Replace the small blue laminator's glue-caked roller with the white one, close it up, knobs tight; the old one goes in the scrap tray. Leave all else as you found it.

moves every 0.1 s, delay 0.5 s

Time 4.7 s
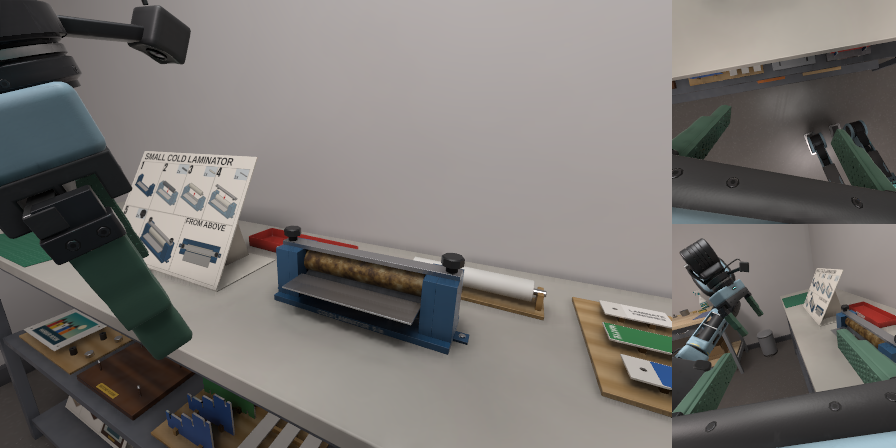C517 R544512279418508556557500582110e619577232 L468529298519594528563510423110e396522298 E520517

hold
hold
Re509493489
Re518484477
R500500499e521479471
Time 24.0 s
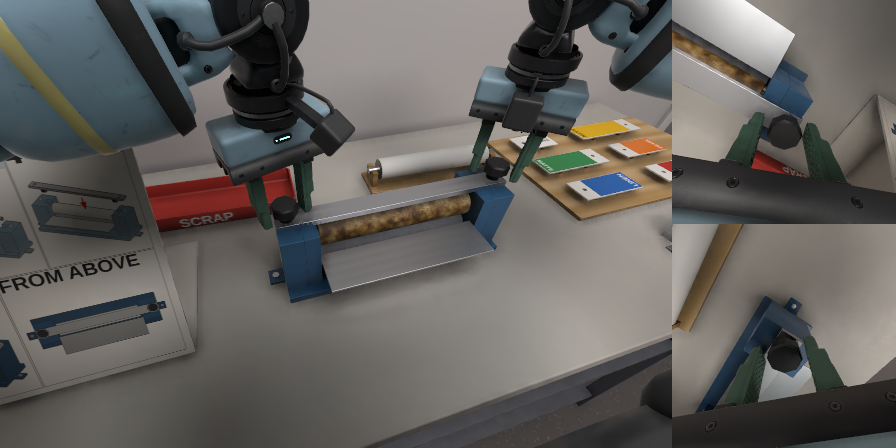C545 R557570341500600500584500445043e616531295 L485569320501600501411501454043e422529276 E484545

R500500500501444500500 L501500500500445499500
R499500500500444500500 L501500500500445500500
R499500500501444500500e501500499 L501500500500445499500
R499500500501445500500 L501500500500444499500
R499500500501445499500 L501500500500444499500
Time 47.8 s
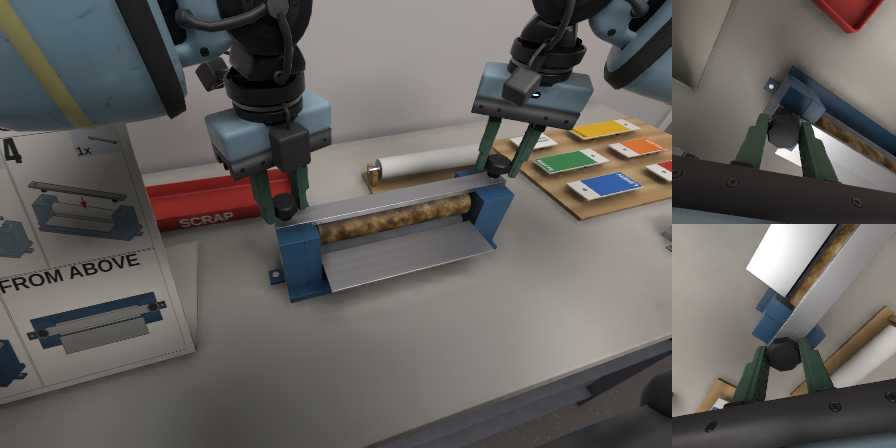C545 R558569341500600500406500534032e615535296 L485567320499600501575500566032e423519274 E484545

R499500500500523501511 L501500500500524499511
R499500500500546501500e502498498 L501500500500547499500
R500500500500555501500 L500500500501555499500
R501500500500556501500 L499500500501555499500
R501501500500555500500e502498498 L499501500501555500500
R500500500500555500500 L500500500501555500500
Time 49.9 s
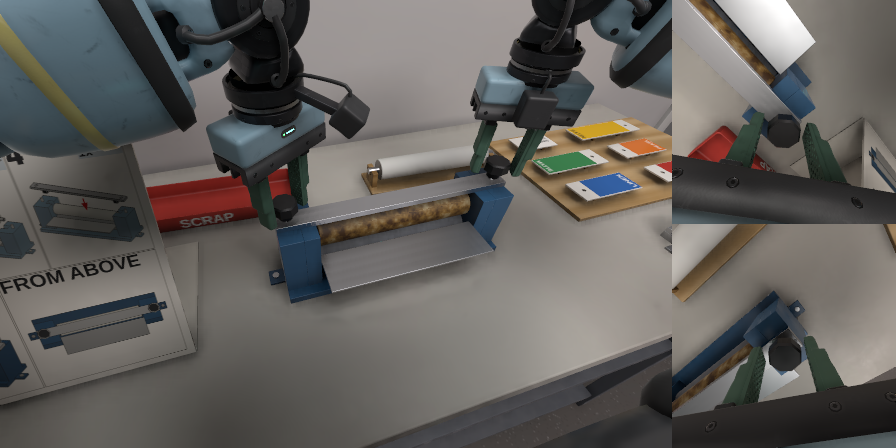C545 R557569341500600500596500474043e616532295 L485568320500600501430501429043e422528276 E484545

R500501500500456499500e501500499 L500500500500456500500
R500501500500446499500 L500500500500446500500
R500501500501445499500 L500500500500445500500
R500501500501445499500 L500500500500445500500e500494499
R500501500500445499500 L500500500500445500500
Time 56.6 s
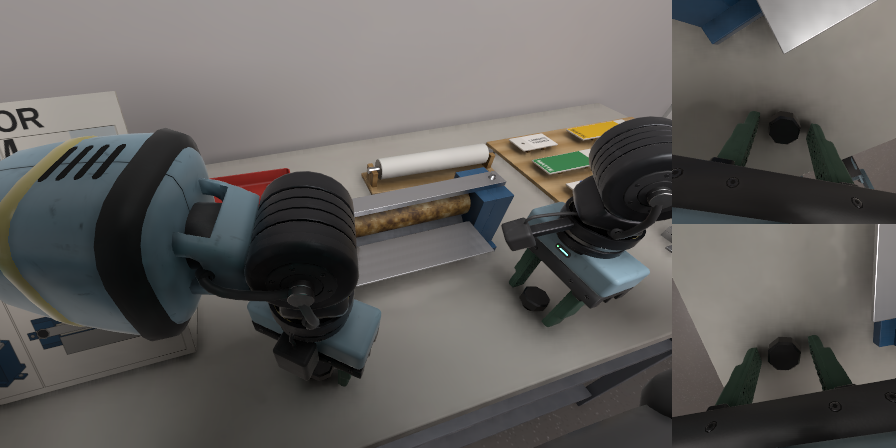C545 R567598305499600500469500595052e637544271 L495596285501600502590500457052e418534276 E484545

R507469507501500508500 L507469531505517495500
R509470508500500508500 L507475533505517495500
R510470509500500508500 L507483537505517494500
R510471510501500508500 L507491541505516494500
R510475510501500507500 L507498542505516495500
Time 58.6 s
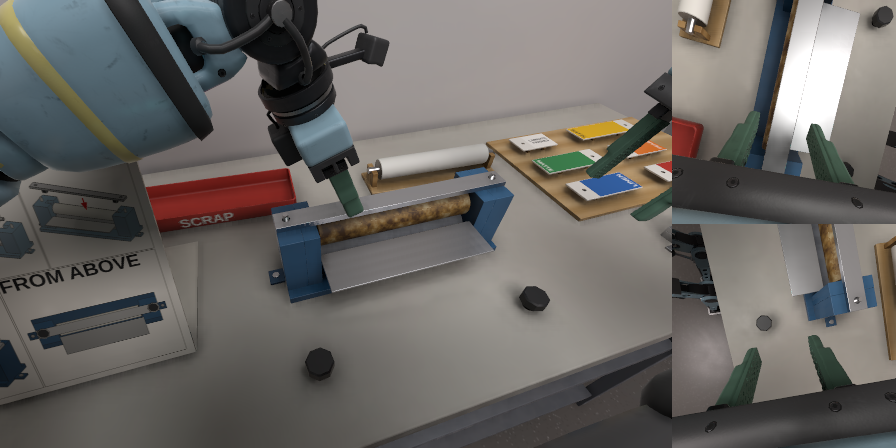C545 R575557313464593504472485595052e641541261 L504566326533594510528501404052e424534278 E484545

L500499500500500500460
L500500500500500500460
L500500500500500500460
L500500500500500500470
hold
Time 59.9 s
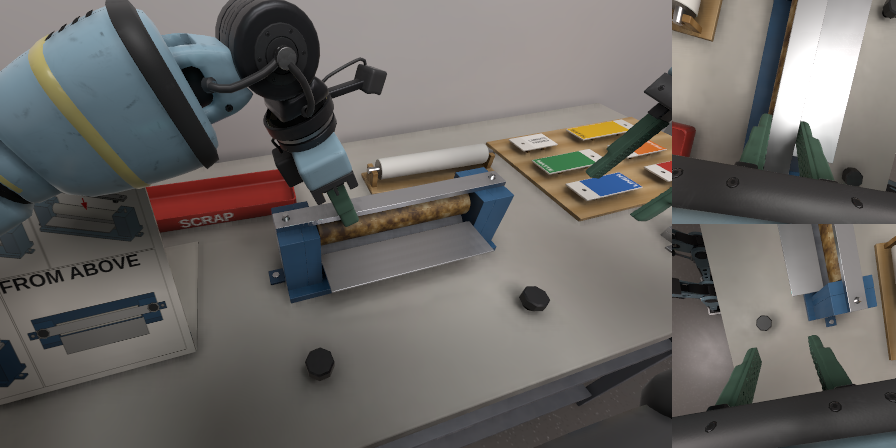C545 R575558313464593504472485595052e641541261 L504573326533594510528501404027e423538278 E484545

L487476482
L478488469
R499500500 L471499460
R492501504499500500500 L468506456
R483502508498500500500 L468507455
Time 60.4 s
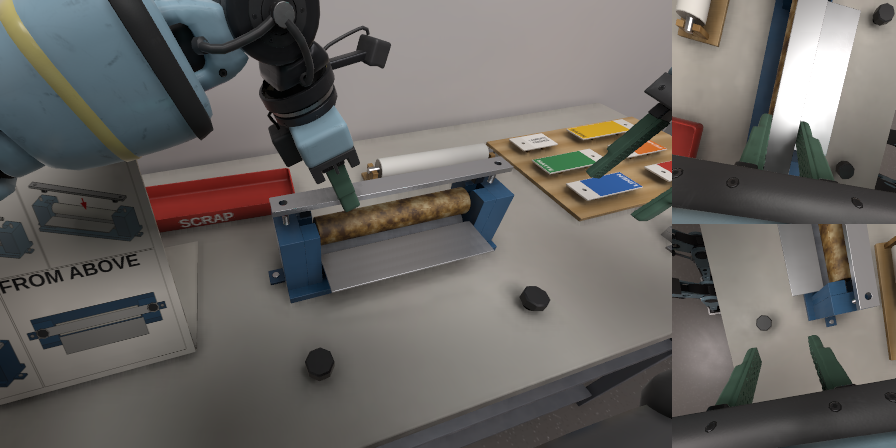C545 R575557313464593504472485595052e641541261 L504565326532594510528501404027e424532277 E484545

R472503513497500499500 L468507456
R463503517496500499500e480491535 L468506456
R458504519496500499500e476488538 L468506455
R457504520497500499500 L468506455
R458505520496500499500 L469507456
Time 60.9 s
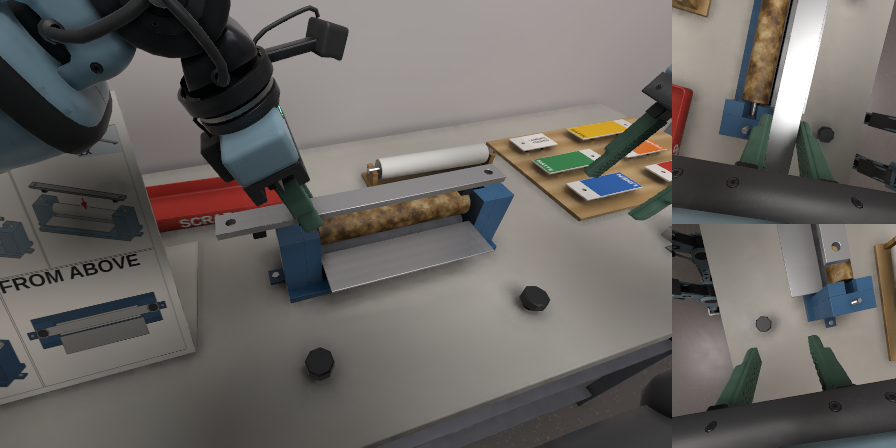C545 R574558314463593504472486595052e641541262 L491560309532594511528502404027e406531271 E484545

R458507520496500499504 L472506459
R461511518497500499500 L478505469
R465515516497500499500 L485503478
R475514512 L493501489
R485512508499500500500
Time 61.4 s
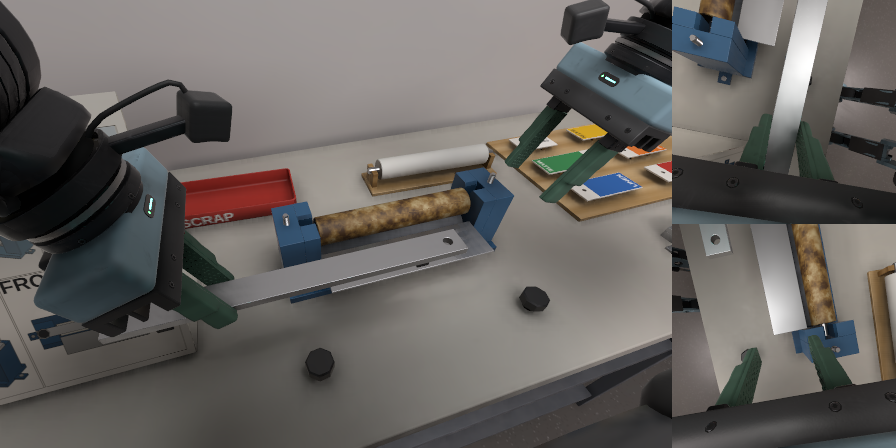C545 R555560323465594497472493596052e630536281 L474564285532594511528502404027e385535257 E484545

R494506504
R498502501
hold
L500500500500500499500
R500501500
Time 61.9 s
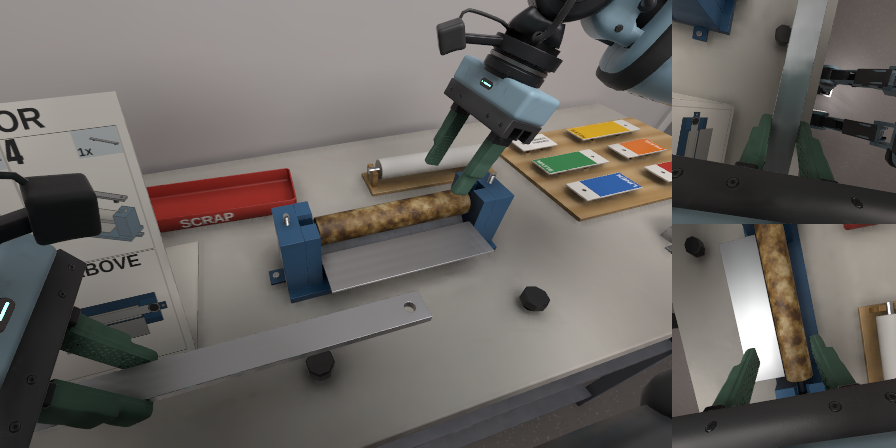C545 R536565332467594491472499596056e614536297 L463566270532594511528501404027e374537244 E484545

R500507500499501500500
R501513500 L500499500
R501517500
R500518500
R500518500
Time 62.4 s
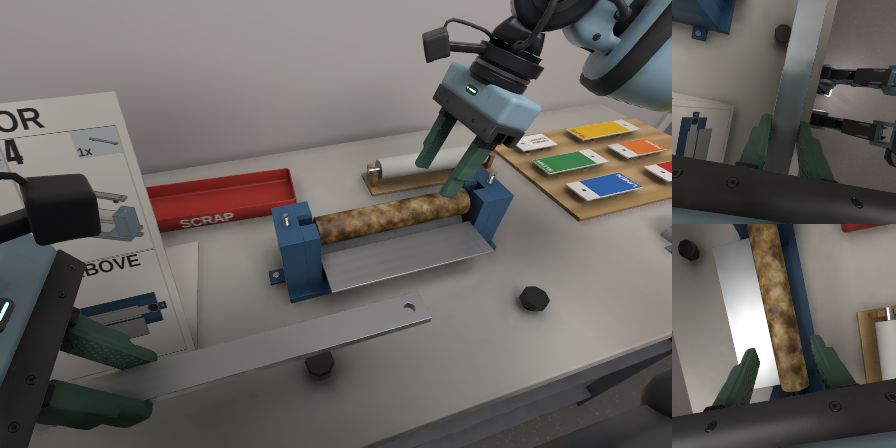C545 R534568334467594490472500596056e613536298 L463566270533594510528501404027e374537244 E484545

R500517500
R500517500e503503498
R501515500
R500508500
hold
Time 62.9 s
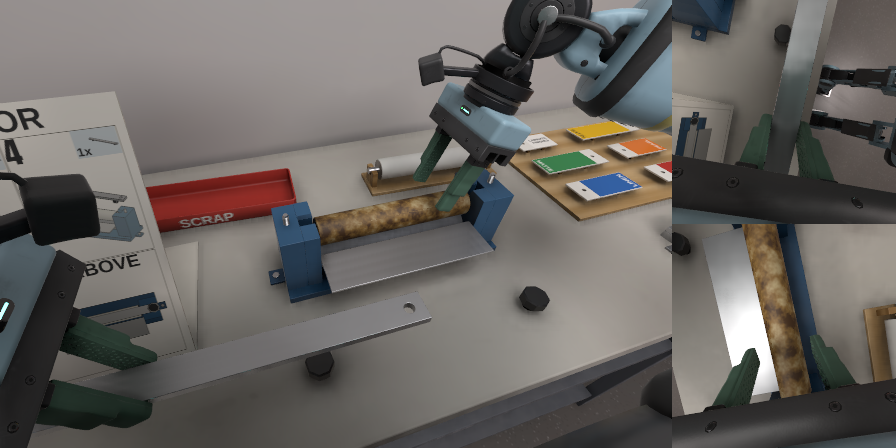C545 R534575334467594490473501596056e614539298 L463566270533594510528501404027e374538244 E484545

hold
R500500500500500500460
R500500500500500500460
R500500500500500500460
R500500500500500500460
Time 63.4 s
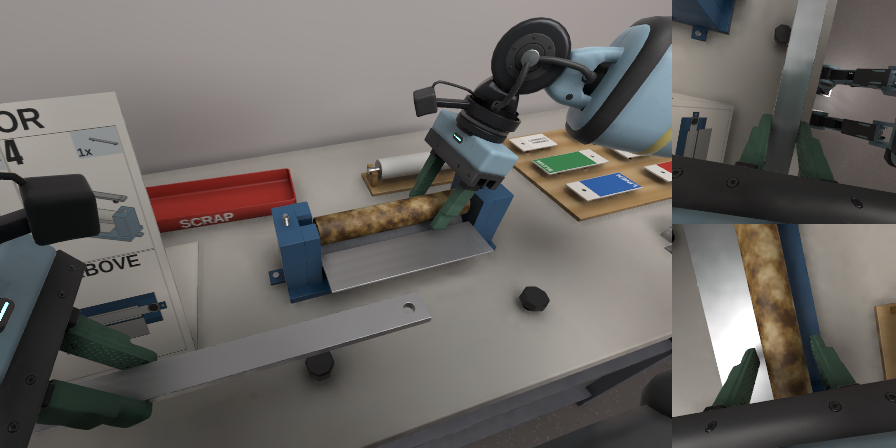C545 R534583334467594490473501596056e615541297 L463566270533594510528501404027e374538244 E484545

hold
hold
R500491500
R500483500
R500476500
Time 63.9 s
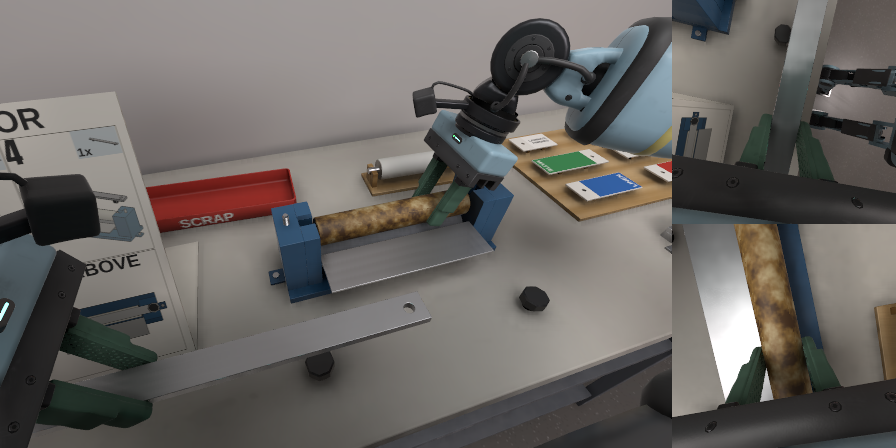C545 R534583334467594490473501596039e615541297 L463566270533594510528501404027e374538244 E484545

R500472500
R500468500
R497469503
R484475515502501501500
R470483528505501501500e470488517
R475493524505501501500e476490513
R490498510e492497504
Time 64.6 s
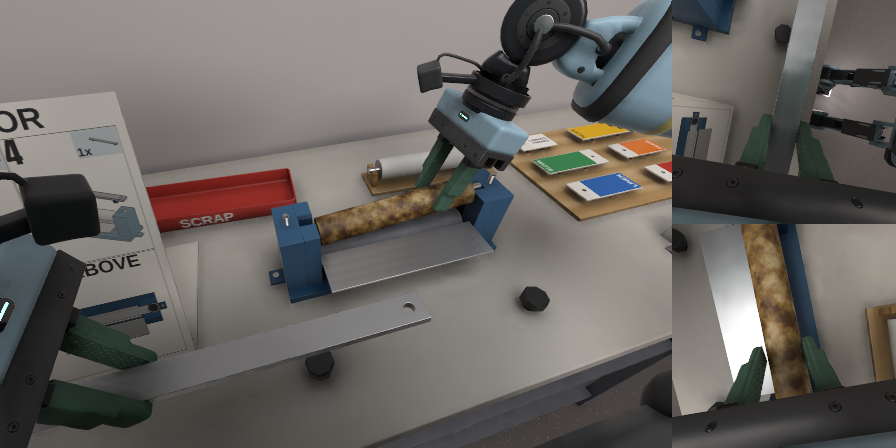C545 R534574334467594490473501596041e614538298 L463566270533594510528501404027e374537244 E484545

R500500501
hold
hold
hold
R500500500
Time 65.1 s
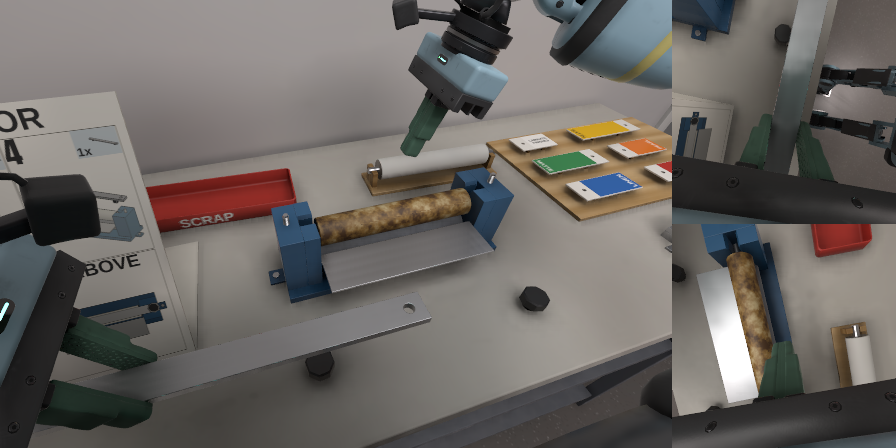C545 R526562342466594494473496596000e604533303 L463566270533594510528501404027e374537244 E483545

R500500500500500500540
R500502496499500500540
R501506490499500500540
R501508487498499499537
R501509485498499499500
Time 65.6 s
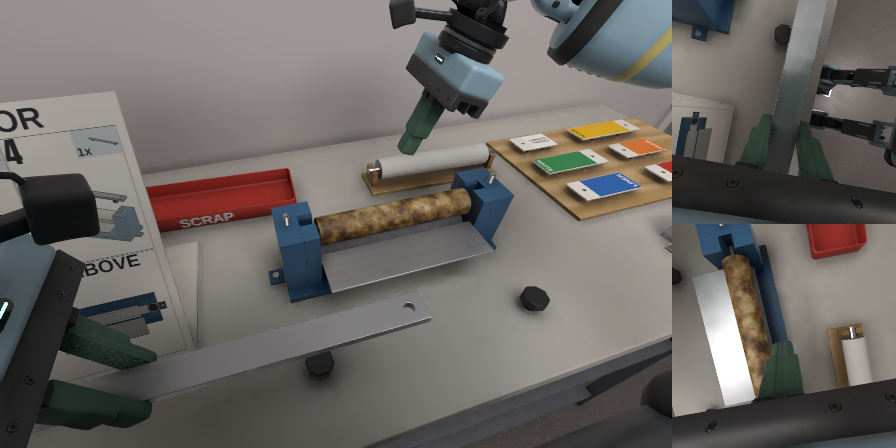C545 R525562343465594496474495596000e604533304 L463566270533594510528501404027e374537244 E484545

R500510485498499499500
R501510485498500499500
R501512488498500500500
R500514491498499500500
R500516494
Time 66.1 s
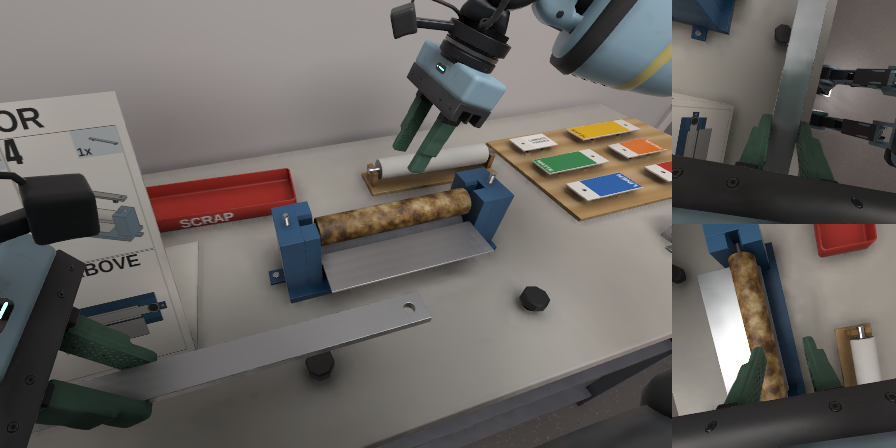C545 R525564340466594494474496596048e605534303 L463566270533594510528501404027e374537244 E484545

R500517497
R500518499
R500518500
R500517500
R500515500
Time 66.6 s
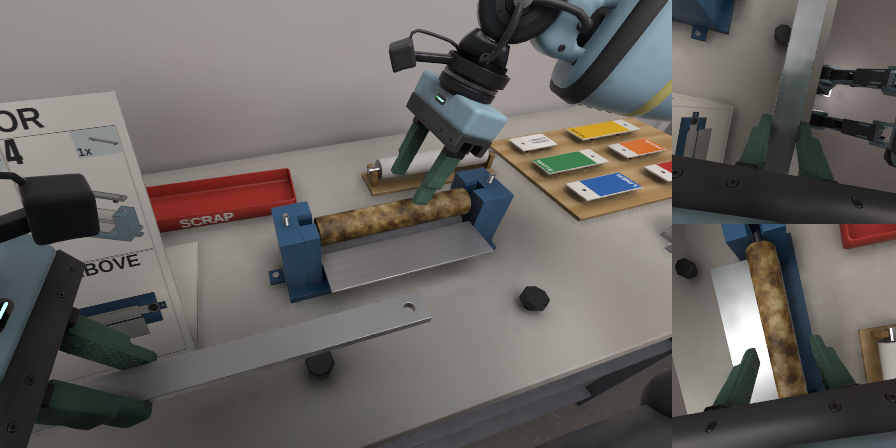C545 R525570333467594490473500596056e608537302 L463566270533594510528501404027e374537244 E484545

R500510500
hold
hold
R500500500500500500460
R500500500500500500460
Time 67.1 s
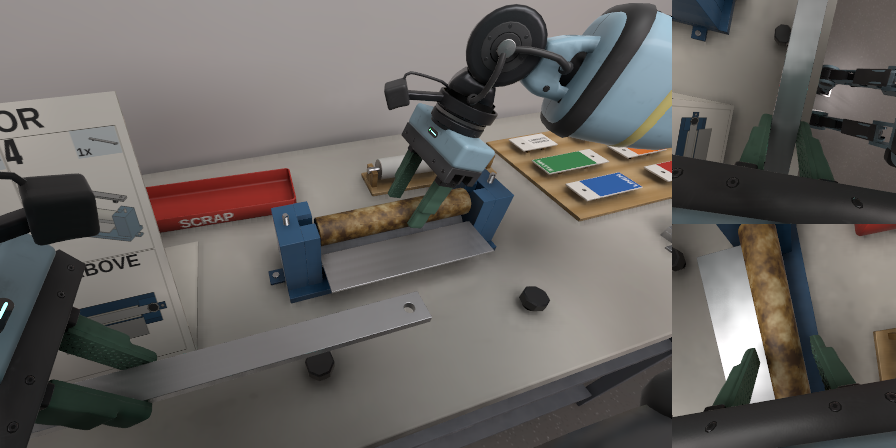C545 R525580332467594490472501596056e609541301 L463566270533594510528501404027e374537244 E484545

R500500500500500500460
R500500500500500500460
hold
hold
R500491500e501493499
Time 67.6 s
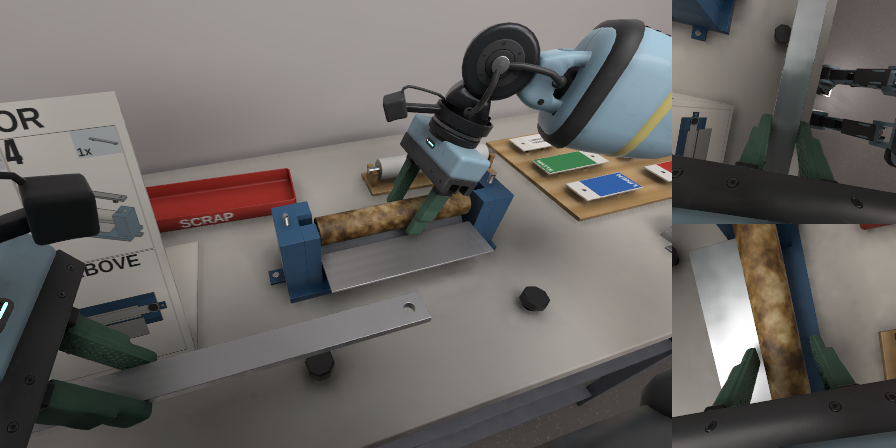C545 R525583332467594490472501596055e609542301 L463566270533594510528501404027e374537244 E484545

R500482500
R500476500
R500473500
R499467500
R497465503
R484471515503501501500
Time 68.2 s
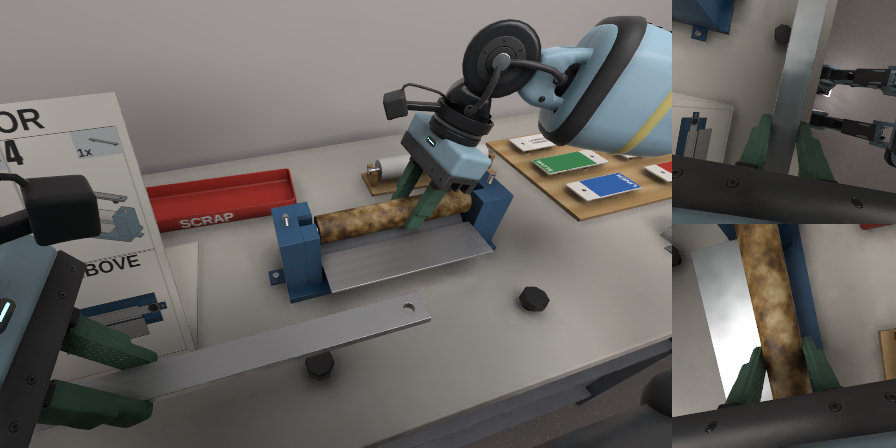C545 R525581332467594490472501596039e609541301 L463566270533594510528501404027e374538244 E484545

R469481528506501502500
R460492536507501503500e463491516
R458499539507502503500e461495515
R457504538508502503500e459499514
R457507536508501503500e458501512
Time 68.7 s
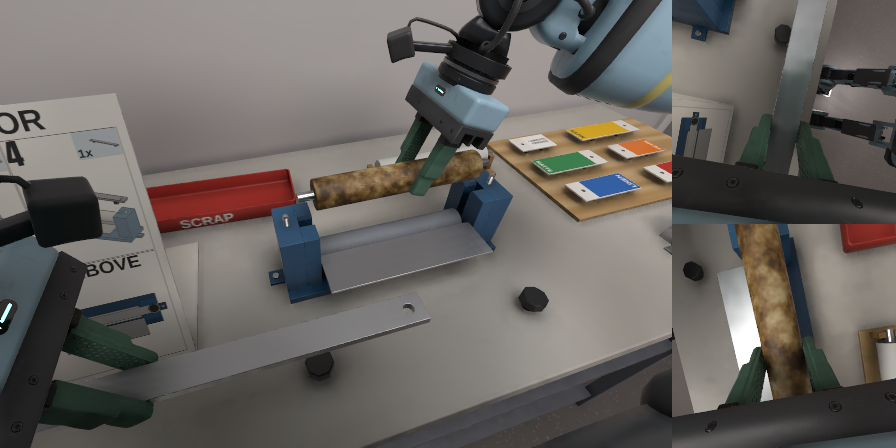C545 R524566333467594491473500596039e607536302 L463567270533594510528501404027e374538244 E484545

R456512533506501502500e457503510
R456518528505501502500e455506508
R457523523504501502500e458510505
R461526517e459512503
R470523511502500501500e469511501
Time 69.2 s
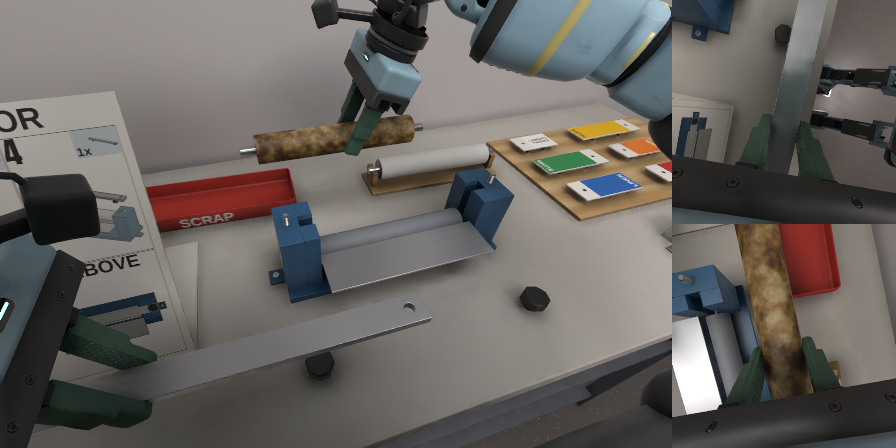C545 R505563351464593502475488596039e587532310 L463566270533594510528501404027e374537244 E484545

R479515506e479507500
R491508502e491504500
hold
R501500500
hold
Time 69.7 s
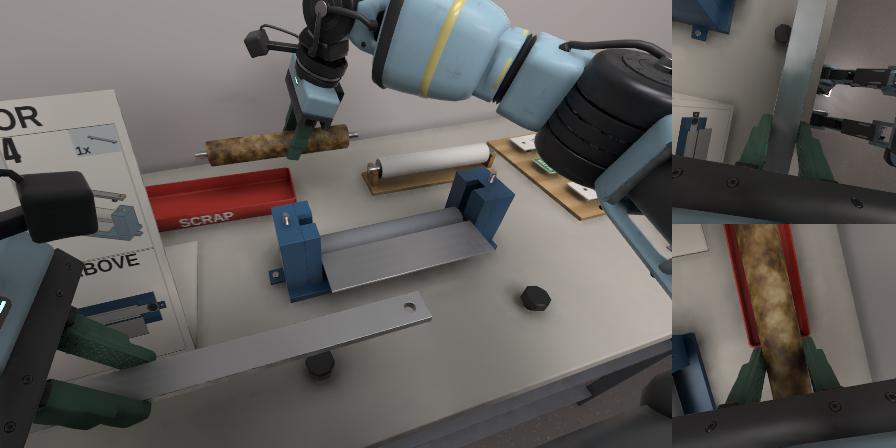C545 R480575366462592510477480595039e562535314 L463566270533594510528501404027e374537244 E484545

R499499499
R491501496
R480504494500501501500
R467507490
R458508488500501500500
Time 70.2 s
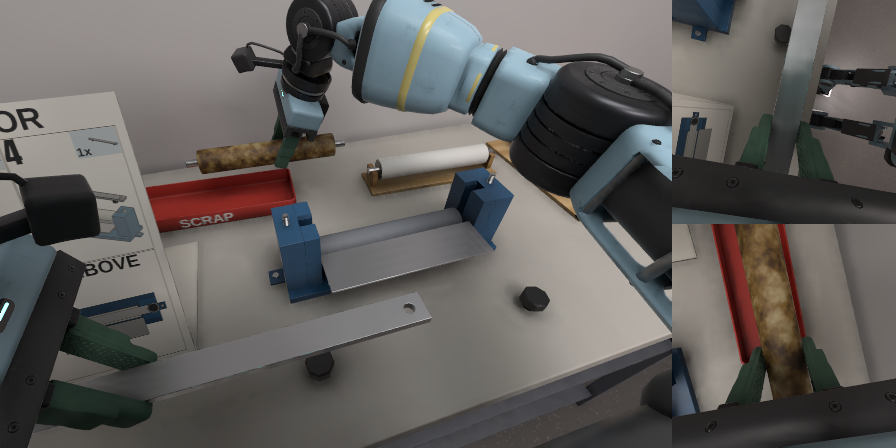C545 R476579368462592511477479595039e557538314 L463566270533594510528501404027e374538244 E484545

R454510486
R457510486500501501500
R468512490
R480514494
R489516497
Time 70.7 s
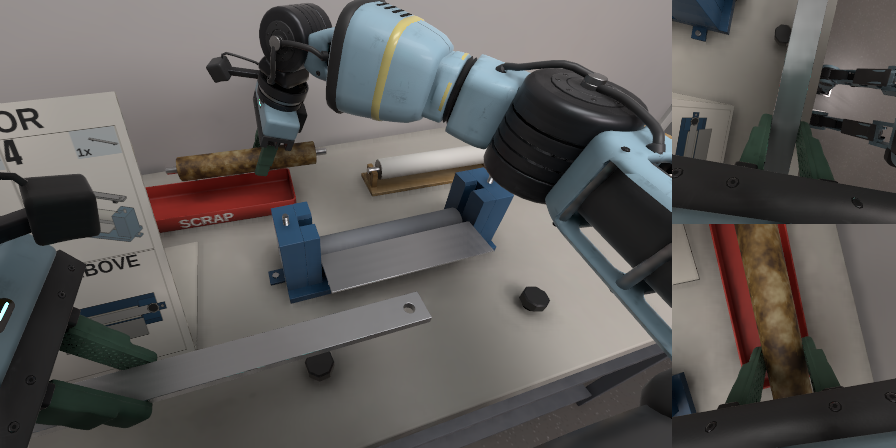C545 R466582365462592512478479595039e550539313 L463566270533594510528501404027e374537244 E484545

R494516498
R498516499
R500516499
R500515500
R500514500
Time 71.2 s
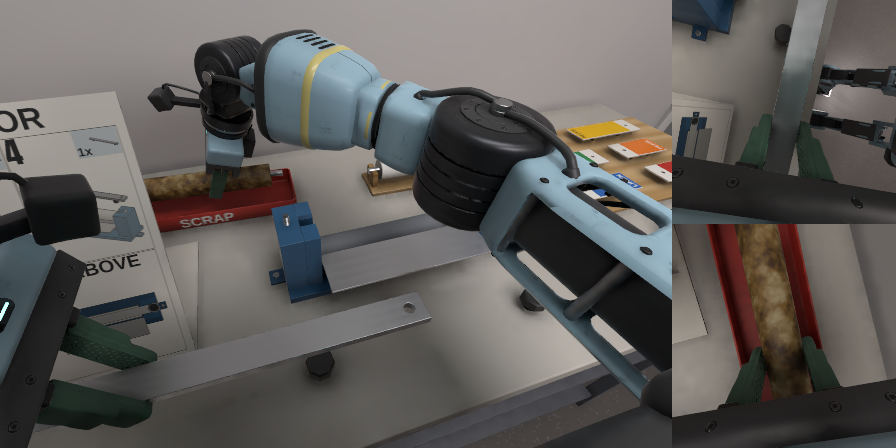C545 R448590360462592512479479595039e531542308 L463566270533594510528501404027e374537244 E484545

R501515500499501500500
hold
hold
hold
R500507500
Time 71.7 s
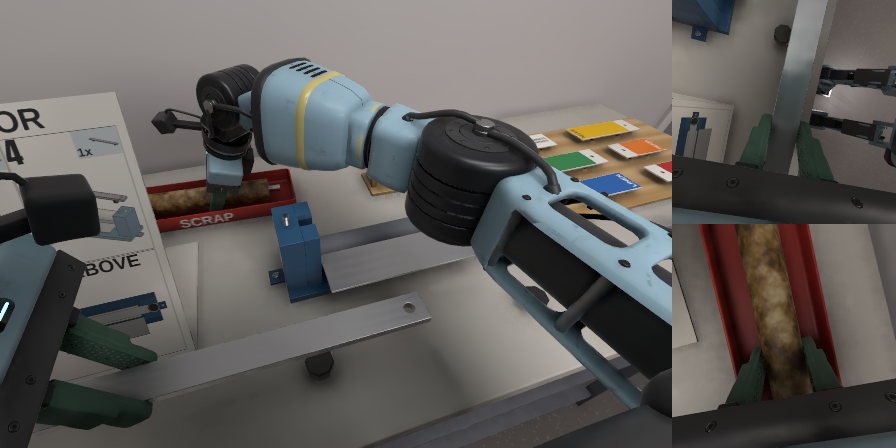C545 R446597360461591513479478595039e529546308 L463566270533594510528501404027e374538244 E484545

R500503500498501499510
R499501499499501499508
hold
R500501499500500500500
R501499500
R504492500
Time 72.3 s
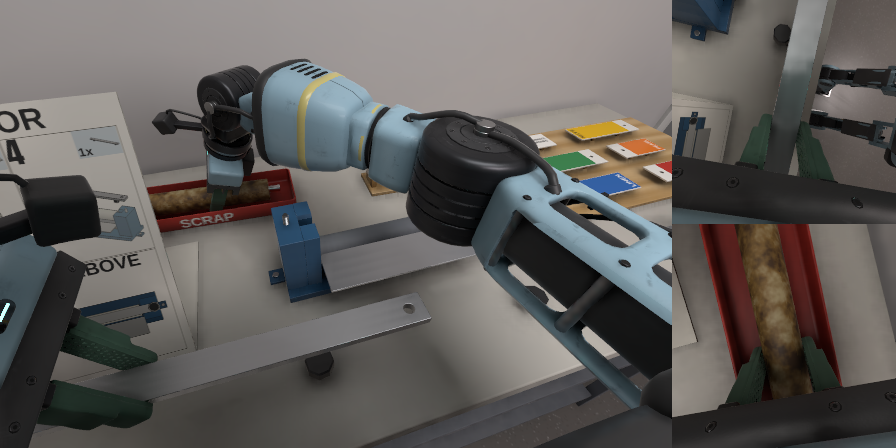C545 R446597360461591513479478595039e530546308 L463566270533594510528501404027e374538244 E484545

R507482499
R508474499
R508469499500500500508
R513463503
R520460507
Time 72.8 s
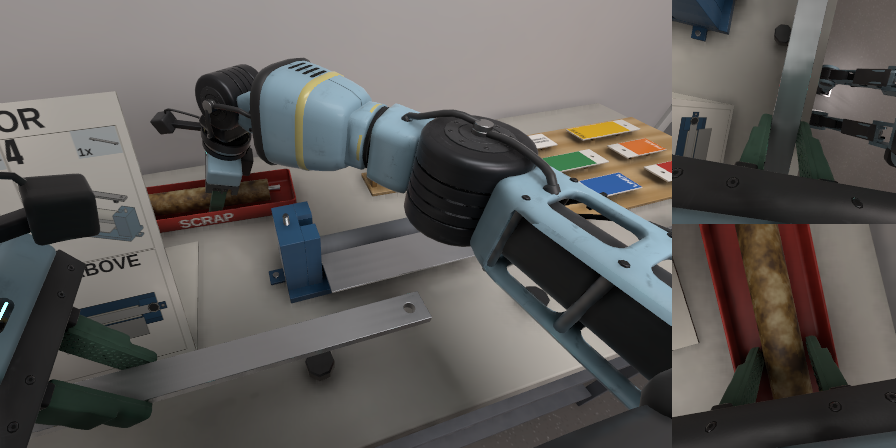C545 R446597359462592512479479595047e529546308 L463566270533594510528501404027e374537244 E484545

R534471510
R546487512500499500500
R553496513
R554499513
R553500512501500500500
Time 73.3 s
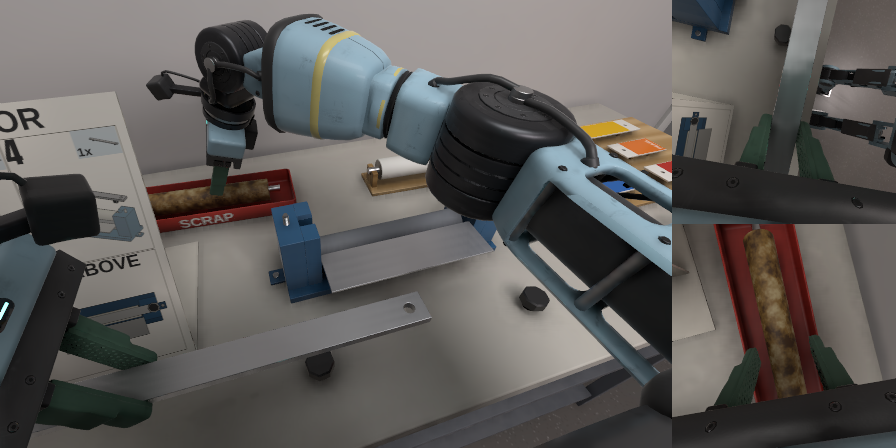C545 R451582360462592512479478595055e535539310 L463566270533594510528501404027e374538244 E484545

R553500512e545500501
R553500513500499500500e541499498
R553499513500499500500
R553500512
R553500512
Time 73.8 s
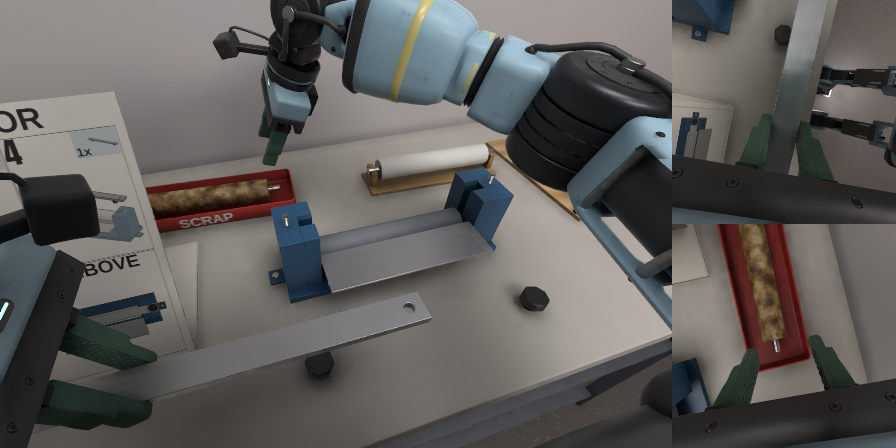C545 R475574366461591512479478595055e557536314 L463566270533594510528501404027e374538244 E484545

R553500513500500500500
R552500513501499500500
R551506512
R545512510
R529516507
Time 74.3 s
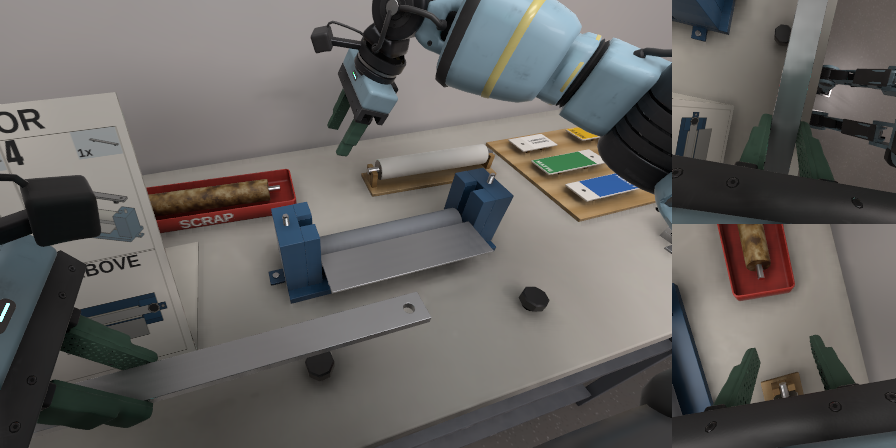C545 R505574372461591513478477595055e581537313 L463566270533594510528501404027e374538244 E484545

R513517504
R503512501
R501504500
hold
hold
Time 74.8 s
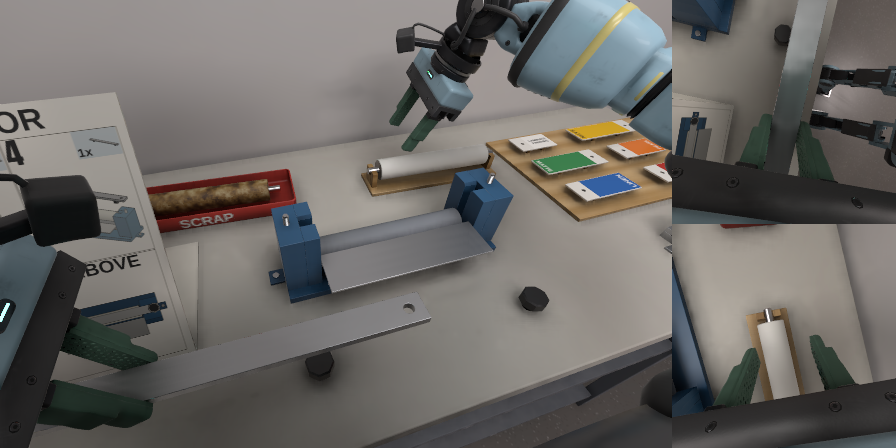C545 R533576378461591513477476594055e596540308 L463566270533594510528501404027e374538244 E484545

R500506500
R499512500
R499516500
R500516500
R500516500501500500500
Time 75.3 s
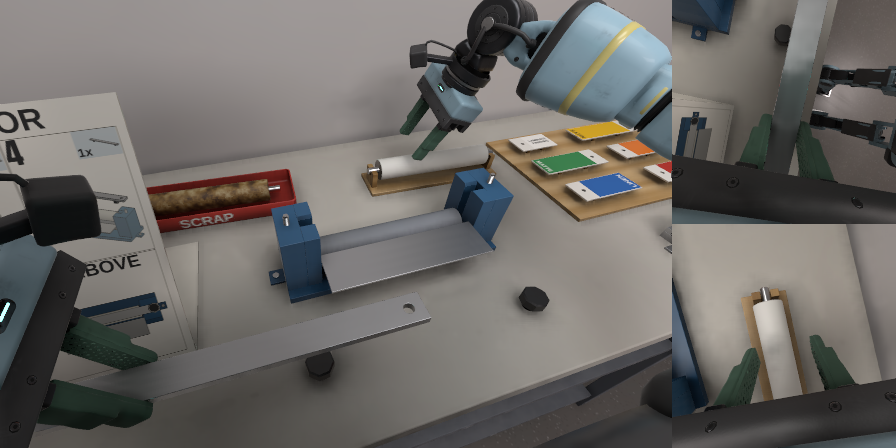C545 R536581379461591513477476594055e598542307 L463566270533594510528501404027e374538244 E484545

R500516500
R500514500
R499512500
R499507500
hold
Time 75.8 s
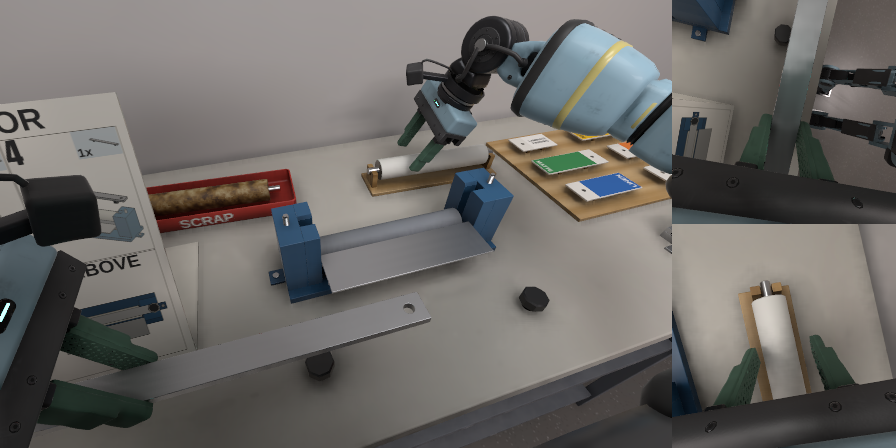C545 R536588379461591514477476594055e598545307 L463566270533594510528501404027e374538244 E484545

hold
R500500499500500500460
R500500500500500500460
R500500500500500500460
R500500500500500500460
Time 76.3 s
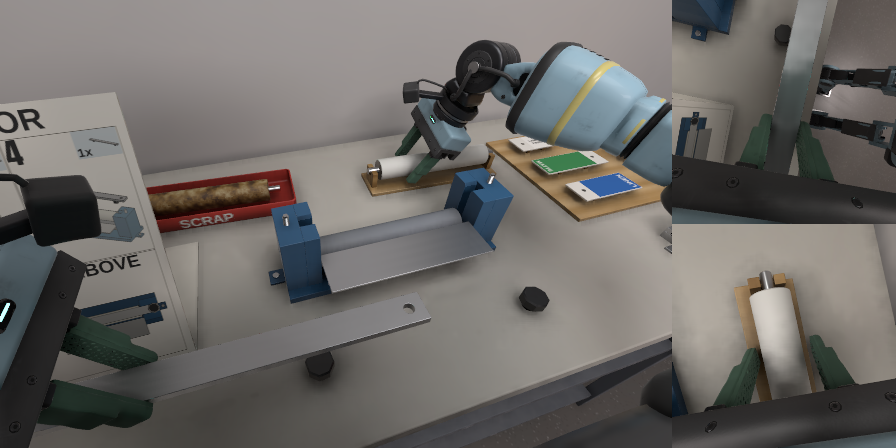C545 R536594379461591514477476594055e599548307 L463566270533594510528501404027e374538244 E484545

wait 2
R500492500
R500484500e500491500
R500475500e500487500
R501469499e498485502
R500461498e498483500
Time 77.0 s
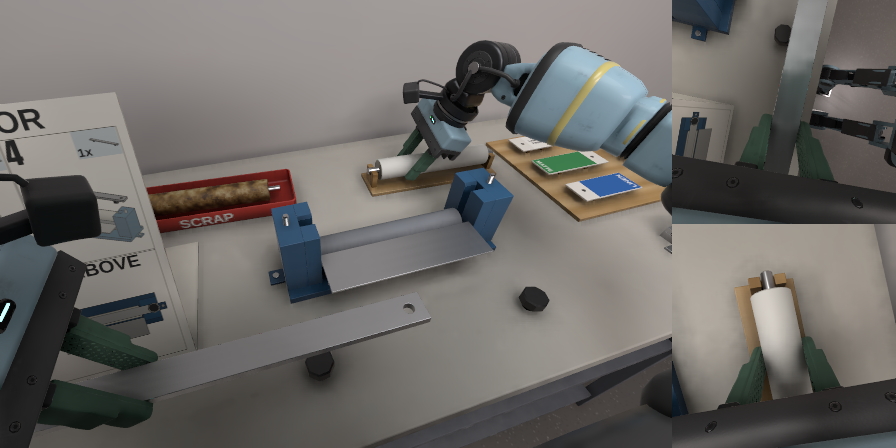C545 R536594378461591514477476594039e599548307 L463566270533594510528501404027e374538244 E484545

R496456493499499499500e496482500
R488461481497499498500e497483499
R481474467495499497500e500485499
R475480460494498497500
R474489456492498497500
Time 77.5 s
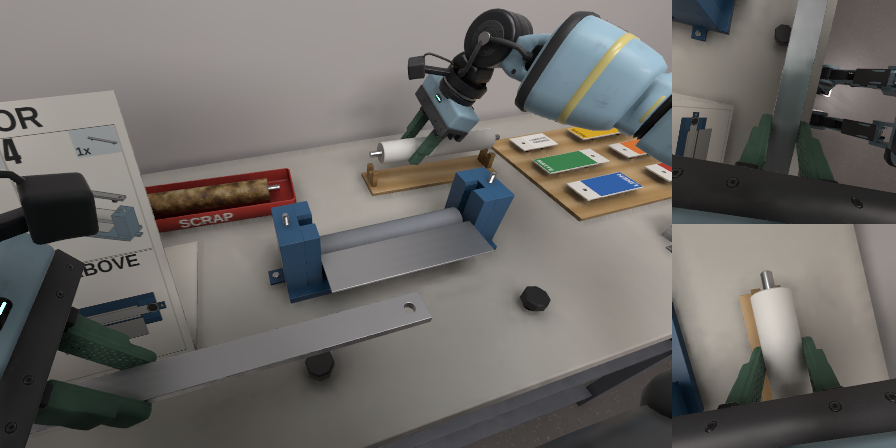C545 R536583378461591514477476594039e599543307 L463566270533594510528501404027e374537244 E484545

R472488456492498498500
R473491455493499497500
R474492454493499497500
R476495454493498497500
R480501455495498498500
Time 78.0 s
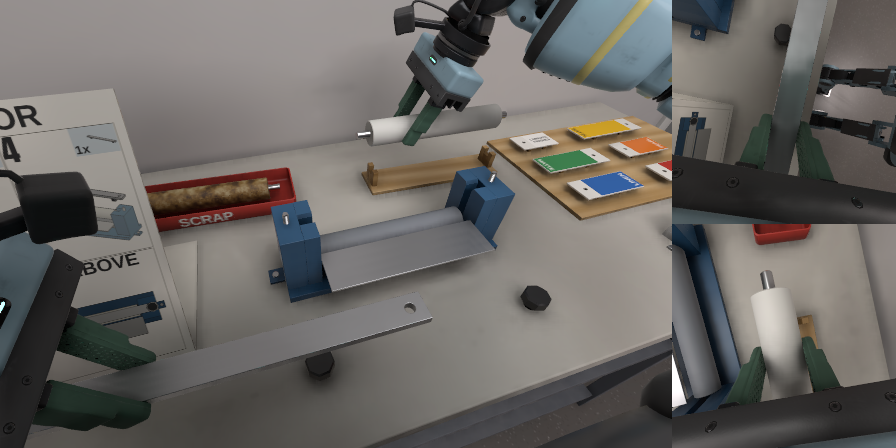C545 R527567363463593505475485596039e598535307 L463565270533594510528501404027e374537244 E484545

R484506457497499499500
R490508467e505500498
R495507478
R498503490
R500501497
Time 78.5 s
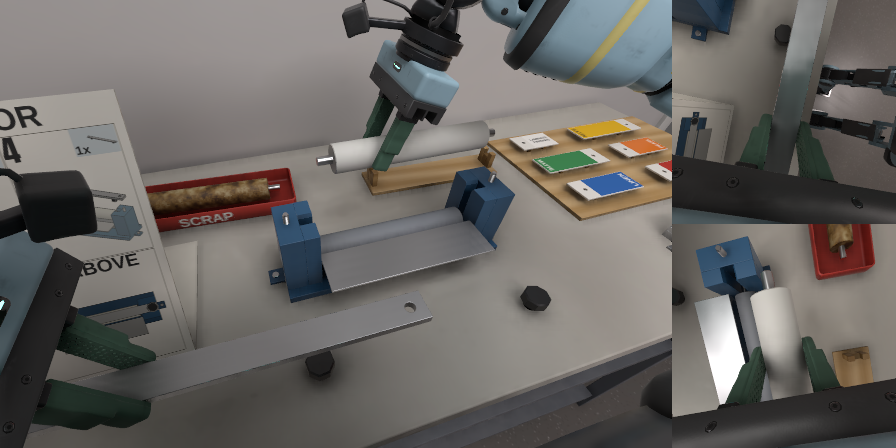C545 R512564339467594492473499596039e595532308 L463566270533594510528501404027e374537244 E484545

hold
hold
hold
R500501500
R500503500
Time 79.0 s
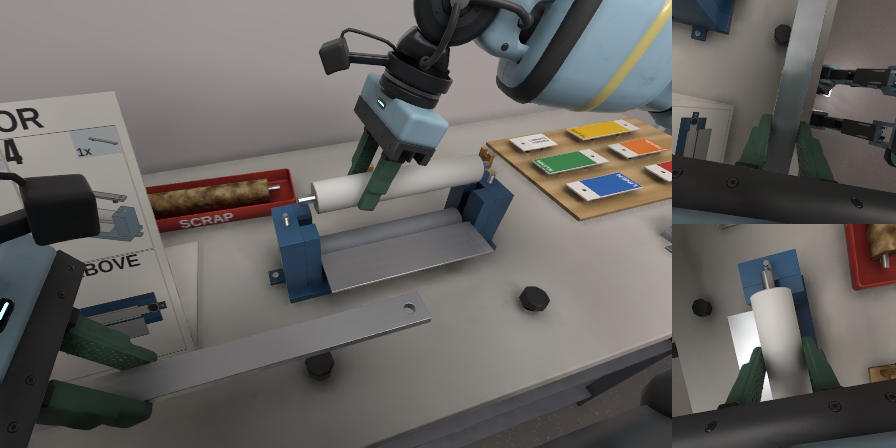C545 R508568327466594490472500596039e596533307 L463566270533594510528501404027e374537244 E484545

R500504500
R501504500
R501505500
R500505500
R500504500
R500503500
R501503500
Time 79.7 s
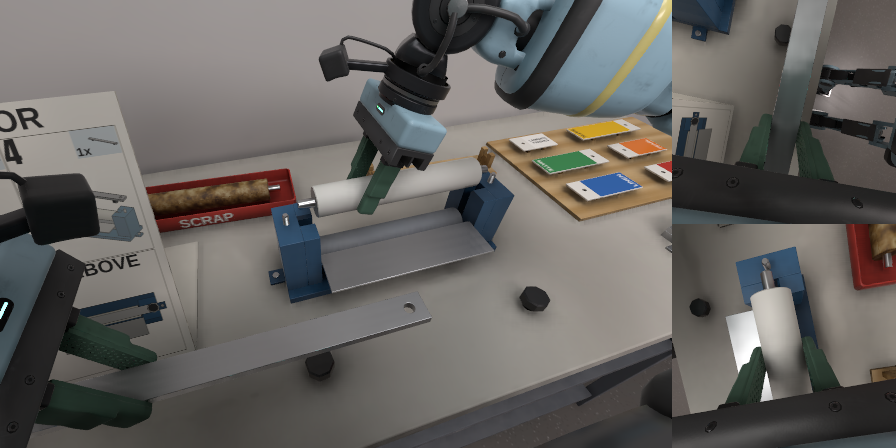C545 R508570327466594490472501596039e597534307 L463566270533594510528501404027e374537244 E484545

R501504499
R500504499
R500504500500500498500
R500504500
R501504500
